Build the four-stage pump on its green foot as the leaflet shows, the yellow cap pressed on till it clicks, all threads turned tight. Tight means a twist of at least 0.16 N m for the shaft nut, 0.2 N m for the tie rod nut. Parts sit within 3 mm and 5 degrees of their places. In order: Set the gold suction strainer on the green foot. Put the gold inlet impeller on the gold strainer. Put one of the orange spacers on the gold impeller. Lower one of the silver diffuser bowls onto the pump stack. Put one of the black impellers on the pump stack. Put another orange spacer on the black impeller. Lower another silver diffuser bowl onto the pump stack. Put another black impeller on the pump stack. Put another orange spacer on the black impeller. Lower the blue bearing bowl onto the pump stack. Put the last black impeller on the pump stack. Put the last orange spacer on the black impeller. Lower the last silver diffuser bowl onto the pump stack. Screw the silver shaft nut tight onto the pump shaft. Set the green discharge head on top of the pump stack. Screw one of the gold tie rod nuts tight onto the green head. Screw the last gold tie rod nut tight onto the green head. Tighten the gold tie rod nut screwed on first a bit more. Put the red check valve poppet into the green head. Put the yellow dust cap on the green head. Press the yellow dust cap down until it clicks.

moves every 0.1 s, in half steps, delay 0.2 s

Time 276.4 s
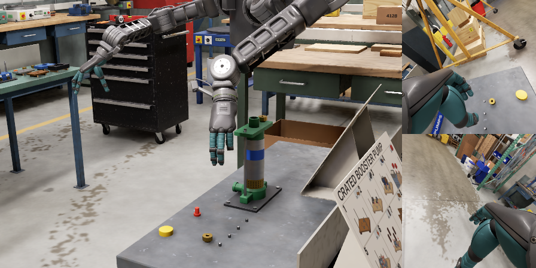C516 R391605768500600500403500477096t515488623i521606624m504606625r487607622e456549855 L509607575500600500508500600037t515479624i524427625m507427625r490460566e585510624

hold
L500506500t500502500i500498500m500498500
L496520491500502500500t500508500i500493500m500492500
L491542484500504500500
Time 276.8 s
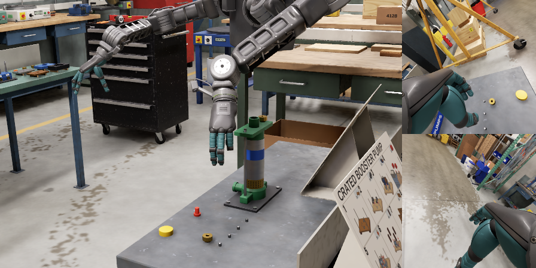C516 R391605768500600500403500477096t515488623i521606624m504606625r487607622e456549855 L509606575500600500508500600037t515479624i524427625m507427625r490460566e585510624

L489570477500512500500
L485592474500518500500
L485602466500524500500
L480602459500526500500
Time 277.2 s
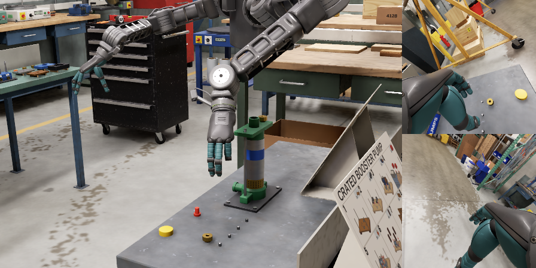C516 R391605768500600500403500477096t515488623i521606624m504606625r487607622e456549855 L507614572500600500511500599051t515486624i524420625m507420625r490460566e582514622

L480598451500526500500
L478590450500522500500
L484572460500514502500
L489554475498506502500
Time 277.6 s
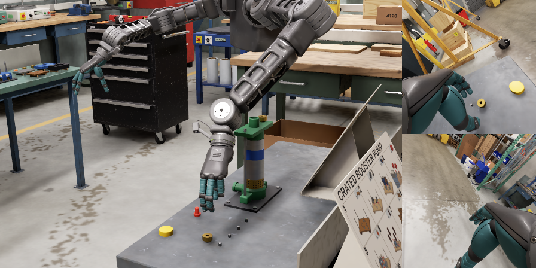C516 R391605768500600500403500477096t515488623i521606624m504606625r487607622e456549855 L504635564500600501529499596052t515487624i524420625m507419625r490460566e572527618

L497530487498502500500
hold
hold
hold
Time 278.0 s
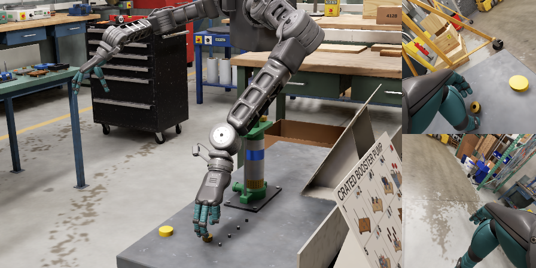C516 R391605768500600500403500477096t515488623i521606624m504606625r487607622e456549855 L501647558500600500535500594052t515487624i524420625m507419625r490460566e566537618

hold
L498518500t500494500i500506500m500506500
L498534500t500488500i500512500m500512500
L500532500t500488500i500512500m500512500
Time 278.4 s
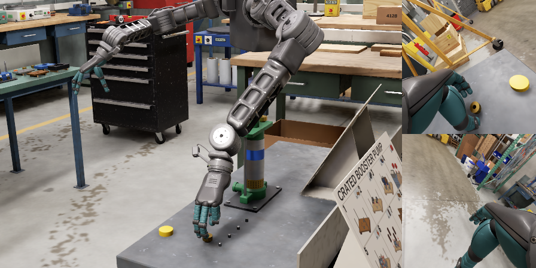C516 R391605768500600500403500477096t515488623i521606624m504606625r487607622e456549855 L501647558500600500535500594052t515487624i524420625m507420625r490460566e566537618

R500500502 L500516500t500490500i500512500m500512500
Lt500491500i500510500m500511500
L500502500t500491500i500505500m500505500
Lt500501500i499501500m499500500
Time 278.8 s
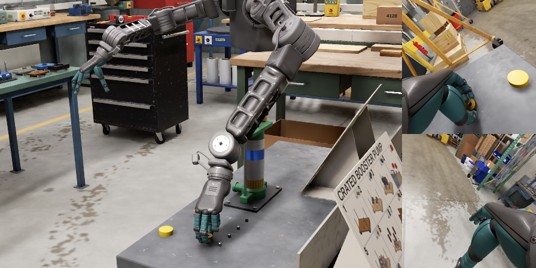C516 R391605768500600500403500477096t515488623i521606624m504606625r487607622e456549855 L501652558500600500535500594023t515473624i524435625m507435625r490460566e563541618

Lt501493498i499504499m499503498r500500499
Lt501486495i498508497m499508496r500500497
Lt501487496m500507497
L500500500500500502500t501486496i499509497m500508497r500500497
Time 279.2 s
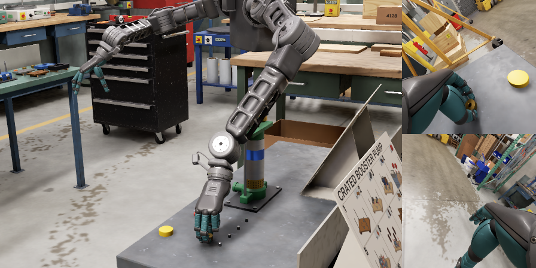C516 R391605768500600500403500477096t515488623i521606624m504606625r487607622e457549855 L501652558500600500535500594020t515472624i524438626m506437625r490460565e563541618

L500500500i499508498r500500497
Lm500508498
L500496500r500500497
L507478504
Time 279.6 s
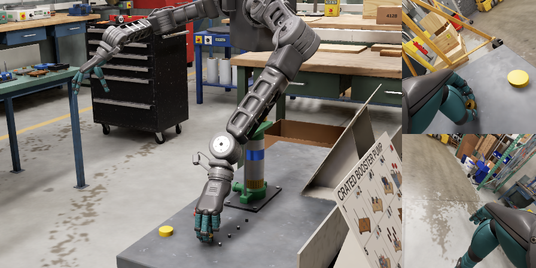C516 R391605768500600500403500477096t515488623i521606624m504606625r487607622e457549855 L501652558499600500535500594018t515472624i524439625m506438625r490460561e563541618

L517454506r500499497
L533426509
L544408516
L547398518t501484496r500499499
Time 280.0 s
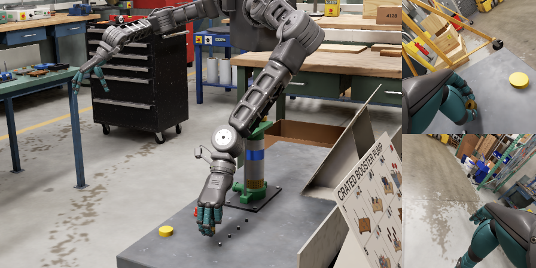C516 R391605768500600500403500477096t515488623i521606624m504606625r487607622e457549855 L503646559499600500535500594018t515472624i524439625m506438626r490459558e566537618

L545402520t501482495i499508497m499509496e559414521
L537420516t501480494i498509497m499510496r499499499
L528444512t501479493i498510497m500511495r499499499
L515470507
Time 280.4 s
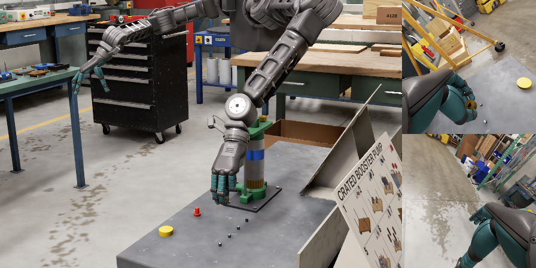C516 R391605768500600500403500477096t515488623i521606624m504606625r487607622e457549855 L512626562499600499535501594018t515471624i524439625m506438626r490458556e577519620

Lr500499500
hold
hold
B497497497
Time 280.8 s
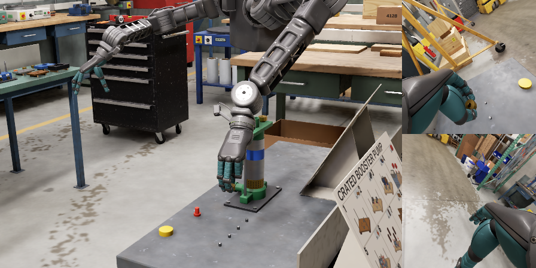C516 R391605768500600500403500477096t515488623i521606624m504606625r487607622e457549855 L515621564499600500535500594018t515471624i524440625m507438626r489457556e582512622

B489489487
B478477473
B468466461
Lt501486496i499506498m499508496 B463458454
B463456452
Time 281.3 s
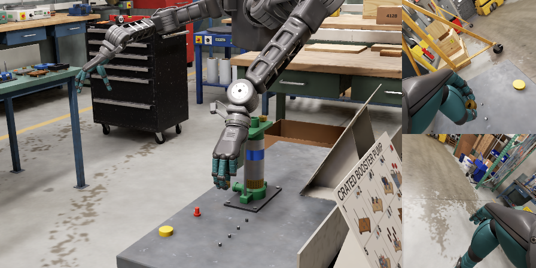C516 R394604777500600500402500481096t515488623i521606624m504606625r487607622e463549863 L511620569499600500538501592018t515471624i524440625m507438626r489457556e580512626

B467459456
B475467465
B486479479
hold
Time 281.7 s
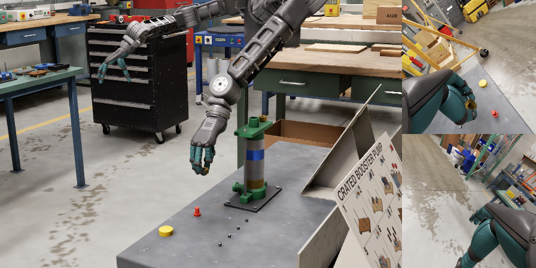C516 R408605819500600500400500494096t515488623i521606624m504606625r487607622e488549893 L498621597500600500550500587018t515471624i524439625m506437625r489457556e573512643

hold
hold
hold
hold
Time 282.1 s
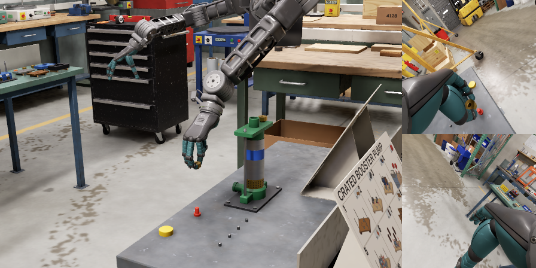C516 R413605830500600500400500497096t515488623i521606624m504606625r487607622e495549902 L494621605500600500553500585018t515471624i524439625m506437625r489457556e571512649

hold
hold
hold
hold
